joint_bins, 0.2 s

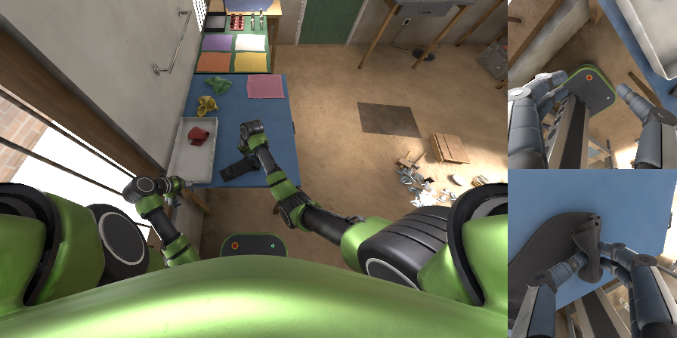R joints -27 21 84 14 -94 127, 535 -14 813, -5 -39 -92, -14 -91 39, 9, tips 0 -13 144, 12 13 146, -12 13 146. L joints 36 -19 132 41 -102 112, 330 312 842, 0 0 -100, 71 -71 0, 65, tips 0 42 146, 12 -41 147, -12 -41 147. Torso joints 589. Base. Head 0 63. Camera 96 1 1575, 45 0 -89, 0 -100 0

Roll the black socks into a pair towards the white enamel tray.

118 140 105 112 126 125 12 128 128 128 128 128 128 128 127 128 128 128 128 128 128 128 133 128 128 128 128 128 128 128 128 128 128 128 128 128 128 128
